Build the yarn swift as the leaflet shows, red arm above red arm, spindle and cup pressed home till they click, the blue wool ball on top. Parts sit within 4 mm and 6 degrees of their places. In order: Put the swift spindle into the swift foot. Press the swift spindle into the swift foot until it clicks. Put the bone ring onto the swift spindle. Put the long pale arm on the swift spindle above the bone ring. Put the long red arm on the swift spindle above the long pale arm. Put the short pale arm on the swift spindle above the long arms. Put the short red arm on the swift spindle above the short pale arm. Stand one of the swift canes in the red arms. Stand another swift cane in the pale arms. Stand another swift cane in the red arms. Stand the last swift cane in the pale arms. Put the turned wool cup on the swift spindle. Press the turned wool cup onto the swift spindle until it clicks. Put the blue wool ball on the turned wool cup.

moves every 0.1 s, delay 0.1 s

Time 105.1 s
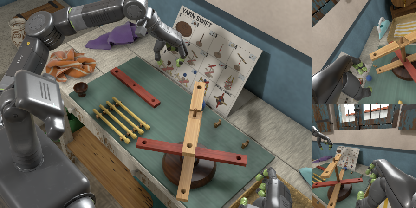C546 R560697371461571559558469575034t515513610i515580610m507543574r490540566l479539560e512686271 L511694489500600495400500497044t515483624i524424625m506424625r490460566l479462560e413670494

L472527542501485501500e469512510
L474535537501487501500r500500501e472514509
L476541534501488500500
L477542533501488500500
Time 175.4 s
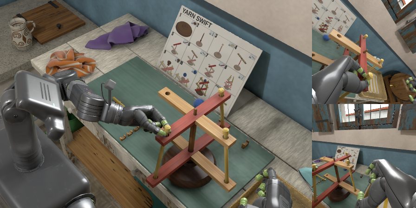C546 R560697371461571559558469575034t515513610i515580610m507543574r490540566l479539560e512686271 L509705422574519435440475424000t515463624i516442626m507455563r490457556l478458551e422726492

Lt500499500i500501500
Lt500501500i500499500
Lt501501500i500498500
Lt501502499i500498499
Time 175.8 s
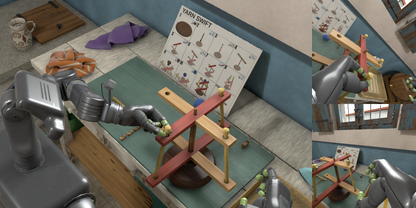C546 R560697371461571559558469575034t515513610i515580610m507543574r490540566l479539560e512686271 L509705422574519435440475424002t515465625i516440626m507455563r490457556l478458551e422726492

Lt501502500i500497500
Lt500509499i499491499m500501504r500501504l500501501
Lt500508500i499492500l501502505
Li499495500m500501508r500502507l500501504
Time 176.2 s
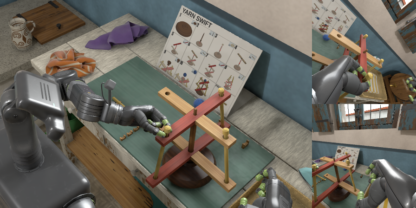C546 R560697371461571559558469575034t515513610i515580610m507543574r490540566l479539560e512686271 L509705422574519435440475424010t516470624i515435625m507456565r490458558l478459552e422726492

Ll500501503
Lr500500503l500500502
Lm499500502r500500502
Lm499500502r500500502l500500502
hold
Lm500500502r500500502l500500502
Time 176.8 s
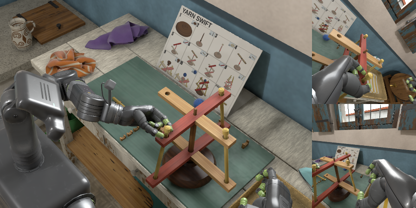C546 R560697371461571559558469575034t515513610i515580610m507543574r490540566l479539560e512686271 L509705422574519435440475424015t515474624i515432626m506457572r490459565l478460557e422726492

L498499501r500501501
L494497505l501500501
L489494510
L482486517l501501501e479487511
L477480521501500501500t499497500i500504500e474479515
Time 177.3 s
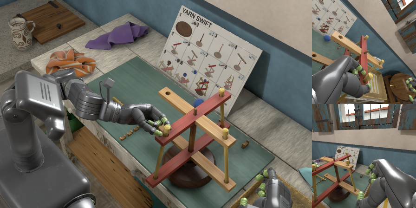C546 R560697371461571559558469575034t515513610i515580610m507543574r490540566l479539560e512686271 L507704424574519436440475424015t515474624i515432626m506457574r490460566l479460559e419726493

L478476526505501504500t500496499i501505499e471469517
L481477528508502507500t501487497i502514497m500499498r500499498l500499498e472465515
L489483528512503509500t500498499i500503499m500499501r500499500l500499500e476465512
L494491525514504511500t501490497i501510497m500500499r500500499l500500499
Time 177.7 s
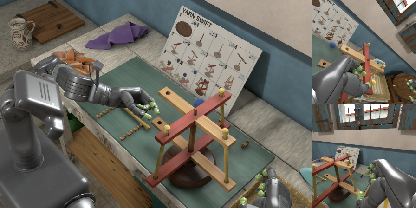C546 R560697371461571559558469575034t515513610i515580610m507543574r490540566l479539560e512686271 L499695433572526436441477423007t515469623i516438625m506457573r490460566l479461559e408715499

L498495523515504512500t499505502i499494502m500500502r500500501l500501501
L499495523515504513500
L499496523515504513500l500500501
L498495523515504512500
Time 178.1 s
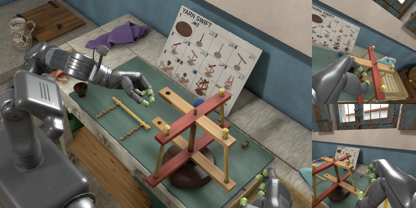C546 R560697371461571559558469575034t515513610i515580610m507543574r490540566l479539560e512686271 L497694443563550440440482422006t515468624i516438625m506456574r490460566l479461559e403704502

L498496523515504512500
L499496523515504512500
L499497522515504512500
L499496522515504512500
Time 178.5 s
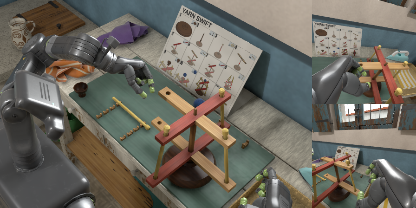C546 R560697371461571559558469575034t515513610i515580610m507543574r490540566l479539560e512686271 L496693452549571449438488423010t515471625i515436626m506456575r490459566l478461560e404695501

L499496522515504513500
L499496521515504513500
L498497521516504512500
L499498521516504512500
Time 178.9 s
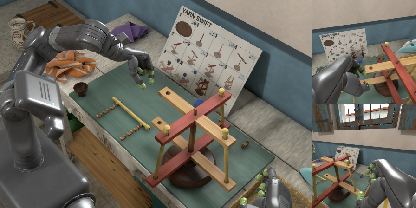C546 R560697371461571559558469575034t515513610i515580610m507543574r490540566l479539560e512686271 L495692461532587463435492424010t515471625i515436626m506456575r490459566l478461560e407688500

L499500522515503512500
L499504521515503512500
L499518521515504511500e502493498
L499532520514504510500e499503501
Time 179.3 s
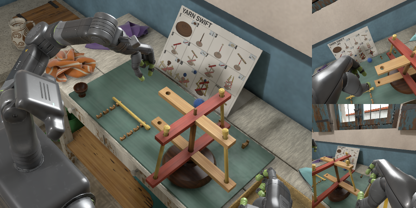C546 R560697371461571559558469575034t515513610i515580610m507543574r490540566l479539560e512686271 L494693470514597482432496427010t515471625i515436626m506456575r490459566l478461560e411682498

L499545516511503508500
L499552511507502506500
L499556508505501504500
L499556506505501503500
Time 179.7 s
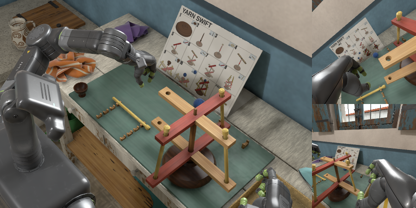C546 R560697371461571559558469575034t515513610i515580610m507543574r490540566l479539560e512686271 L494710477501600497429499430010t515471625i515436626m506456575r490459566l478461560e410687499

L499556506505501503500e498523502
L499555506504501503500e498522501
L499556506504501504500e499524501
L499557506504501504500e501525500
